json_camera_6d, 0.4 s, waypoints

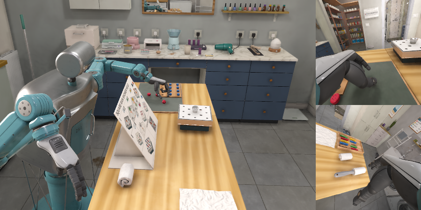R -235 208 741, -1 90 44, 71 32 -63, 96, tips 15 -12 123, 21 106 124, 4 106 125. L 40 -56 1700, 28 95 -10, -94 25 -22, 18, tips 15 -24 124, 15 -70 125, 6 -43 74. Base. Camera 1588, 1 -90 -44
{"right": {"position": [-0.235, 0.208, 0.741], "rotation": [0.709, -0.304, 0.637, 0.705, 0.319, -0.633], "gripper": 0.096, "thumb": [0.015, -0.012, 0.123], "index": [0.021, 0.106, 0.124], "middle": [0.004, 0.106, 0.125]}, "left": {"position": [0.040, -0.056, 1.700], "rotation": [0.180, -0.157, -0.971, -0.943, 0.254, -0.216], "gripper": 0.018, "thumb": [0.015, -0.024, 0.124], "index": [0.015, -0.070, 0.125], "middle": [0.006, -0.043, 0.074]}, "base": [0.000, 0.000, 0.000]}

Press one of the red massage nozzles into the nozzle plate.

{"right": {"position": [-0.234, 0.208, 0.741], "rotation": [0.706, -0.309, 0.638, 0.708, 0.320, -0.629], "gripper": 0.096, "thumb": [0.015, -0.012, 0.123], "index": [0.021, 0.106, 0.124], "middle": [0.004, 0.106, 0.125]}, "left": {"position": [0.038, -0.048, 1.705], "rotation": [0.348, -0.360, -0.865, -0.838, 0.295, -0.460], "gripper": 0.018, "thumb": [0.015, -0.024, 0.124], "index": [0.015, -0.070, 0.125], "middle": [0.006, -0.044, 0.073]}, "base": [0.000, 0.000, 0.000]}
